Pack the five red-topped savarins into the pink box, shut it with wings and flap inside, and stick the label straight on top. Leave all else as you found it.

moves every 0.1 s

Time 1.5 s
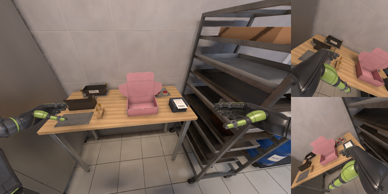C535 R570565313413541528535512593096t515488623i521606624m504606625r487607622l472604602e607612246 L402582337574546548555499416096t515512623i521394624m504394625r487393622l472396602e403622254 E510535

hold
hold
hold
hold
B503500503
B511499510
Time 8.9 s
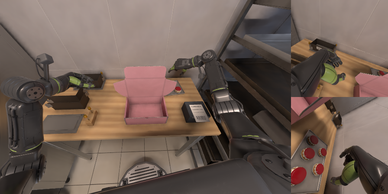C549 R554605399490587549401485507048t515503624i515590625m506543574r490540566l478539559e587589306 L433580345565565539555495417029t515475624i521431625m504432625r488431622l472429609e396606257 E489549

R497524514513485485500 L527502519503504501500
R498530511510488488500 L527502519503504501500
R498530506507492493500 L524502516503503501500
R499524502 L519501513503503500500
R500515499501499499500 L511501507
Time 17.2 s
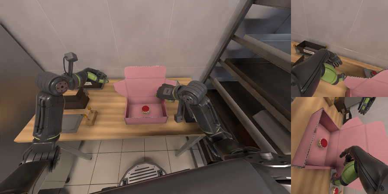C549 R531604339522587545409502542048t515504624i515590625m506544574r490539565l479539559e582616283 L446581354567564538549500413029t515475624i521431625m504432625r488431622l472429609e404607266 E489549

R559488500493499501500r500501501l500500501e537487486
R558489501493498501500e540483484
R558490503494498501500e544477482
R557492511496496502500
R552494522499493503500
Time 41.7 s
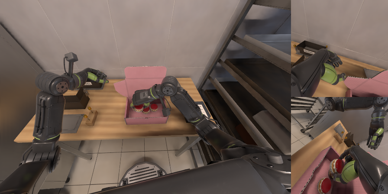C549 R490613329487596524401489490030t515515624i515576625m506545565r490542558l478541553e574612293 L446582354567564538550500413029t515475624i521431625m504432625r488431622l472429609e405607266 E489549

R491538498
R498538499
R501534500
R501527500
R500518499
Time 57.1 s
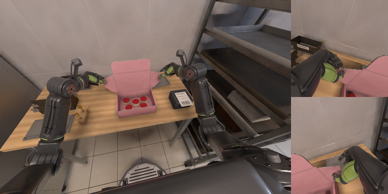C549 R524591378427564524531500595029t515516624i515575626m506544574r490540566l479539559e576612291 L438591363560564547562500421013t515467624i521439625m504439625r488441622l472438609e407610264 E489549

R493504497t500504500i500495500 L507504500t500496500i500505500m500504500r500505500l500505500
R496502498t500504500i500495500 L504502500t500495500i500505500m500504500r500505500l500505500
Rt500504500i500495500 Lt500501500i500505500m500504500r500500499l500505500
Ri500495500 Lt500501500i500505500m500502500l500504500
Rt500504500i500494500 Li500505500m500499500
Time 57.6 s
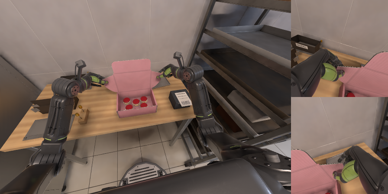C549 R522592377427564524531500595019t515522624i515568626m506544574r490540566l479539559e575613291 L440592363560564547562500421006t515465625i521446626m504444625r487444621l472446609e409611264 E489549

Ri500494500 Lt500493498i500501499m500500499
Rt499504500i500494500 Lt501489497i500502498m500502499
Rt499504500i500494500 Lt501486496i500503498m500504499l501501500
Rt500504500i501494500 Lr500501500
Rt500504500i501494500 Lt501490497i499505498m500505498
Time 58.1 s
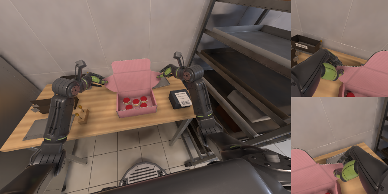C549 R522592377427564524531500595009t515527624i516559626m506544574r490540566l479539559e575613291 L440592363560564547561500421001t515461624i521448625m504443626r487442621l473447609e408611264 E489549

Rt500504500i501494500 Lr501502499
Rt500504500i500494500
Rt500504500i500494499
Rt500504500i500498499
Rt500505500 L500499498
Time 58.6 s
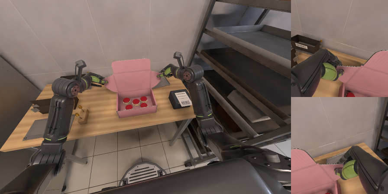C549 R522592377427564524531500595000t515533624i516552626m506544574r490540566l479539559e575613291 L440592363560564547561500421001t515462624i520448624m504443625r488443621l473448609e408611264 E489549

R500499496500501500500t500505500 L501499496501498500500
R501499493500503500500t500505500 L502499493501496500500
R501499489500505500500t500505500 L503499490500495500500
R500499487500507500500t500502499i500498499 L504499488500494500500
R499500486500507500500t500505498i501493498m500500499r500500499l500500499 L504499487500493500500
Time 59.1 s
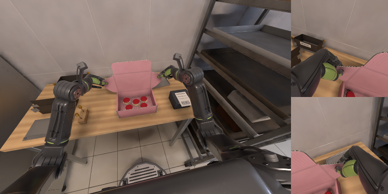C549 R523592374429564529537500593000t515538625i516555626m506544574r490540566l479539559e574615288 L441592360557564551567501426001t515462624i520448624m504443625r488442621l473448609e410613262 E489549

R499500486500507500500t501508497i502488496m500500497r500500497l501500497 L505500487500492499500i500503499r500501500
R498500486500507500500t501509497i502487495 L506500488500492499500
R497501487500507500500t502509497i502487495m500500497r500500497 L507500488500493500500
R496501487500507500500m500500497r500500497l501501497 L508501489499493500500
R494502486500506500500i502489496m500500497 L510501489499493499500
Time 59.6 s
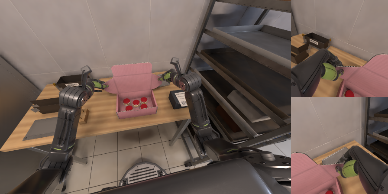C549 R523593368434564539550500587000t514540623i516553625m506544570r490540562l479539556e571619284 L443593354549564559577501436001t514461624i521448625m504442626r488441621l473448609e415616260 E489549

R493502487500506500500t503507498m500500497r500500497 L511501490500493499500
R492502487499507500500m500500497r500501497l500500498 L512501490500493500500
R490503488499508500500 L513501492500492500500
R489502489500508500500m500500497r500501497l500501498 L513501493500492499500
R488502489500509500500e487503498 L513501494500491499500e514502506
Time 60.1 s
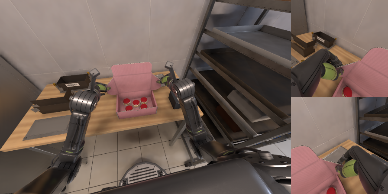C549 R520593363440564548562499578000t515540623i516554626m506544566r490541558l479540553e564622281 L448594350540564566585500448000t515460624i521446625m504444625r488443621l473448609e422619261 E489549

R487502490499509500500i502488495m500500497r500501498l500501499e492500502 L514501495500491500500i500507497e508498509
R486502492499509500500e495498506 L514501496500491500500e505495512
R486503493499509500500e491498506 L514501497499491500500e510496512
R486503494499509500500m500501499r499501499l500501499e490497507 L515500498499491500500i499505498e516498512
R486503495499509500500e492495510 L516501499500491500500
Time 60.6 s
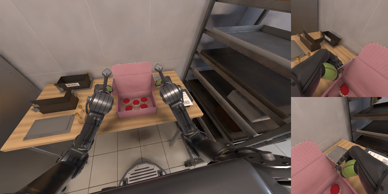C549 R515594359450564558575500566000t517538624i517552625m506544563r490542556l478541551e560621284 L454594348527564572593500464000t516460624i521445625m504446624r488443621l473448609e427618266 E489549

R487504496500507499500e491497507 L514502499500492500500
R489505495500505499500e491500502 L512503498500494501500
R492508491500502498500t498509497i502488496r500501500 L509507494500499503500
R495512489501498497500 L507510491500502504500
R497515488502495496500 L505512489500504505500t498492497i500508498m500499500
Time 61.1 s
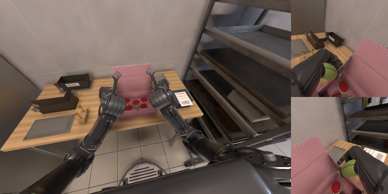C549 R512595355457564564581496559000t518538624i516554626m506545563r490543556l478542551e559621284 L458596346519564575596504472000t517460624i521443626m504447624r488443621l473448609e432619267 E489549

R498515488503494495500e513508481 L505513490501505506500
R498516490503493493500e515507480 L505514491501507507500
R497517491503492492500t496509497e521505483 L504515492501509508500
R498518492504491492500 L503516493501509509500t497493498m500501500e485506480
R498519493504490492500 L504517494501509509500e486506479
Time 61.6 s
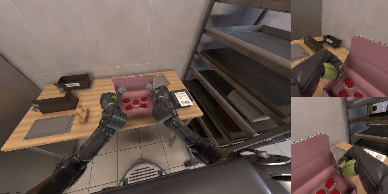C549 R513602350458564564573482566000t518538624i516555626m506545563r490543556l478542551e569624276 L459602341518563575591518463003t517461624i521441627m504446624r488443621l473448609e425622258 E489549

R498518493504490492500 L505517495501510510500
R498518493504491492500 L504516494502510510500
R498518494504491492500 L504517495502510509500
R497518495504490493500 L504517496501509509500
R497516497504491494500t495510497i503484494 L504515498501508508500
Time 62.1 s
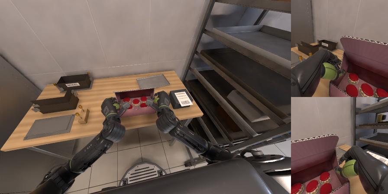C549 R513610347458564564559466573000t518536625i516556626m506545563r490543556l478542551e581623269 L460610337518563575581534452005t518463625i521439627m504447624r488443621l473448609e416622249 E489549

R497513498502493495500 L504512499500507506500
R497509499t493511496 Lt494490496i500513496
L503504501499504501500
hold
hold
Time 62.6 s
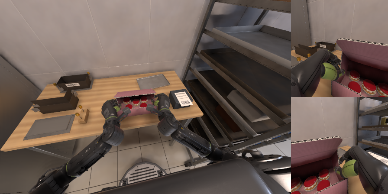C549 R513613346458564565555461574000t518536625i516557627m506545563r490543556l478542551e585622267 L460613337518563575577539449006t518464625i521439627m504447624r488443621l473448609e413622247 E489549

hold
R496502499t494508497i502487495 L504501501t495492497i500510497
R496501499t498503499i501496499 L504500500t498497499i500503499
R497500498t500499500i500501500 L504499500t500501500i500499500m500499500r500499500l500499500
R497498497t500497500i500503500 L504498499t500503500i500497500m500496500r500496500l500496500
R499496492t499495500i499504499 L503496497t499506500i500496500m500494500r500494500l500494500
R502492490500498499500t497483500i499515498m500498503r500498503l500498504e507497501 L503495494t497513499i500489499m500488501r500491500l500486500
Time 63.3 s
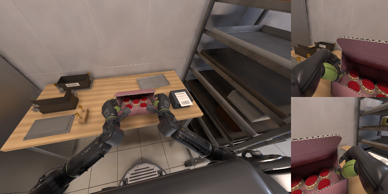C549 R513612344457564563554462575005t519533625i515562627m507545563r490543556l478542551e585622266 L461612336519564575576538448013t519467625i520434627m504444624r488440621l473444609e413622247 E489549

R512485499499495495500t497480500i500522497m500497505r500497504l500499503 L504492487500501502500t497510499i501492498m500489501r500492501l500489500e499500501
R522479513496492490500t498485499i501522496m500499505r500499505l501498506 L506486482500501504500t497505499i501496497e502500502
R525479530494489488500t499494499i501511498m500500506r500500503 L513474484501502510500t498500500i501502497m500496501l500494500e510500513
R522482544492486488500i500499501m500501506r500500502l500500503 L520464488502503516500i500504499r500499500e518498527
R512489553490483492500t499500500i499494502m500501506r500500502l500500502 L523459491502504520500i500504501e528499530
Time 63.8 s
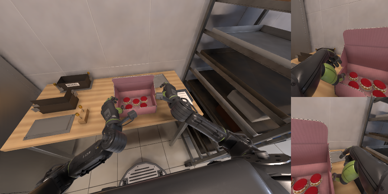C549 R522604354459576551534462586033t516515624i515584624m507543571r490541562l478540557e598608279 L466602329512565575568549446030t515475624i521428624m504432625r488432622l473431609e417622252 E489549

R501495557489481496500r500500502l500500502 L523458492502504520500e534499527
R492500558488481499500r500500502 L523460494502504519500
R486503556487481501500r500500502 L523462497502505519500
R481507552488480502500r500500502l501500501 L523467503502505517500
R477511546488479503500 L523470507502505515500
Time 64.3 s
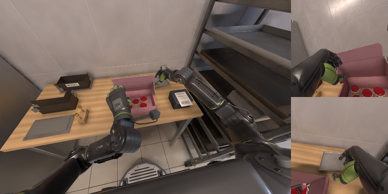C549 R518605382449585514500483599031t515515624i515579625m507544574r490541565l478540559e594593299 L478581327496563577542571444028t515475624i521431625m504432625r488432622l473430609e433618269 E489549

R472516535489480505500r500499501 L523474511502506514500e516481530
R468519522491481507500 L521478514502506512500e511481526
R467522506493484507500 L520481517501505510500e510483521
R468522494494487507500 L520483518501505508500e510484517
R470523487495489506500 L520484518502505508500e505481518
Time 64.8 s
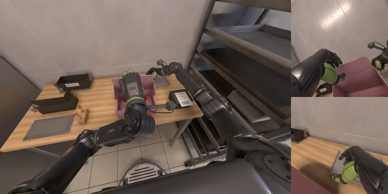C549 R502615390440577482468498595031t515515624i515579625m507544574r490540566l479539560e576591310 L490570336489560579520579443028t515475624i521431625m504432625r488432622l473430609e441608281 E489549

R472522486496490506500 L519486518502505508500e498475523
R477518488497492505500 L516488515501505506500e495472523
R483513491497494504500 L511491511501503504500e494476518
R490506494 L505494505501502502500e496485510
L501497500500501501500e498495503
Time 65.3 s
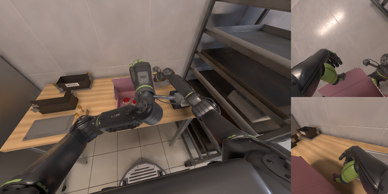C549 R491624385437571469456500590031t515515624i515579625m507544574r490540566l479539560e568594310 L497565343488557581508582443028t515475624i521431625m504432625r488432622l473430609e439596291 E489549

hold
hold
R500499495 L499503499t500495500i500505500m500505500r500505500l500505500
R499499492500499500500 L498506500
R499499490 L498509502500499500500t500495500i500505500m500505500r500505500l500505500
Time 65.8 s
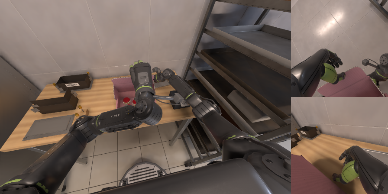C549 R491624383437571469456500590031t515515624i515579625m507544574r490540566l479539560e569595310 L497566343488557581508582443022t515471624i521435625m504435626r488435622l473433609e439597290 E489549

R499498490 L498511503t500496500i500505500m500506500r500505500l500505500
R500498493 L499512504t500496500i500505500m500505500r500505500l500505500
L499511504t500496500i500505500m500506500r500505500l500505500
L498508503t500496500i500506500m500506500r500505500l500505500
L498506502t500496500i500506500m500506500r500505500l500505500
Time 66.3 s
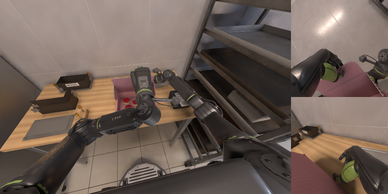C549 R491624381437571468455500589030t515516624i515579625m507544574r490540566l479539560e571596308 L497572346488558581508582443008t515466624i521442626m504443626r488442622l472440609e437599288 E489549

Lt500495500i500506500m500506500r500505500l500505500
L499501499501500500500t500499500m500501500r500507500l500501500
L500503496505500500500t500492497i500503498m500502498r500503499l501502499
R499499499t501498500 L500506493509500501500t501490496i500503498l501502499
L500509490513499502500t501487496i499505498m500504498r500503499e489505494
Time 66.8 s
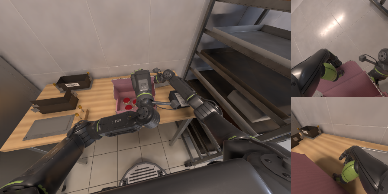C549 R491624381437571468455500589030t515516624i515579625m507544574r490540566l479539560e570596309 L497574345487552585507586449001t515463624i521448625m504447625r487446622l472442609e435601287 E489549

L501511487516499502500t501487497m500505499r500503499l500502500e488506493
L501513487518500502500t501487496i499506498e489508491
Rt501498500 L501515488519500502500t502486495i500507497m501505498r501505498e490509491
L500517489519500502500t502485495i500508497l501504499e492507492
Rt501497501 L500518491518500502500t502484494m501506497e494506493
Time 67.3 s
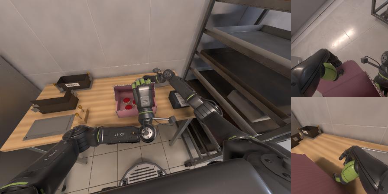C549 R492624381437571468455500589030t515516624i515579625m507544574r490540566l479539560e570596309 L498579339485521597503598479000t515462624i521448625m504448626r487446623l472441610e430604283 E489549

L500519493518500502500e497505494
L500521495518500502500t502482493i499510496
Rt501497500 L500523498518500502500e503509492
L500524500516500502500t502481493i499511496m500507497r501506497e506513488
Rt501496500 L499524502509500501500t503481493m501508496l501504499
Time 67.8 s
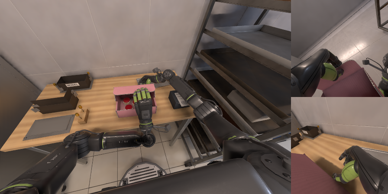C549 R492624382437571468455500589030t515516625i515579625m507544574r490540566l479539560e570596309 L499588336485489598497599511000t515460624i521448625m504447626r487446622l472443609e430609279 E489549

L499522505503500500500
L498520508
L498518510
Rt502496499 L498514510t502480492r500502499
Rt502495499 L498510509
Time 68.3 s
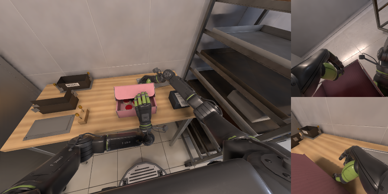C549 R492624382437571468455500589030t514517625i515579625m507544574r490540566l479539560e570596309 L498597339485484598497599515000t515462624i521448626m505446626r488449621l473446609e433611277 E489549

hold
L499506505
Rt502492500
Rt502491500
hold
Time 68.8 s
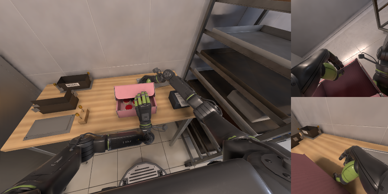C549 R492624382437571468455500589029t514517624i515579625m507544574r490540566l479539560e570596309 L498598340485483597497599517002t515463625i522446626m505445626r487447621l473446609e434611277 E489549

Rt503491501 Lt502485494i499509496m500507497r501502499
Rt503491501 L499504503493501499500t500495499i500503499m500502499r500501500
Rt503491501 L499505502489501498500t500501500i500499500m500499500r500499500l500499500
Rt503491500 L499505502488500498500t500503500i500497500m500497500r500497500l500496500
L499504501489500498500t500503499i500495499m500496499r500494499l500494500
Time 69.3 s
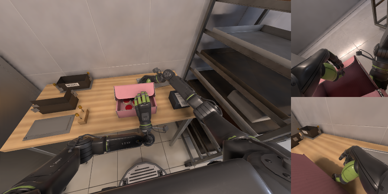C549 R491624381437571468455500589032t515514625i515579625m507544574r490540566l479539560e570596309 L498600340485495599499600505012t515467625i522442627m505440627r487445622l473444609e433612275 E489549

Rt502493500 L499503501490500498500t500515498i500482498m500489499r500483500l499484501
L499502501490500498500t500524498i500477497m500482498r500479500l499482501
L499501501490500499500t500517499i499478497m500484497
Rt501496500 L499501498490500499500t500507500i499491500m499485497r500490500l500488499
L500499491490501498500t500499500i499501501e496501498
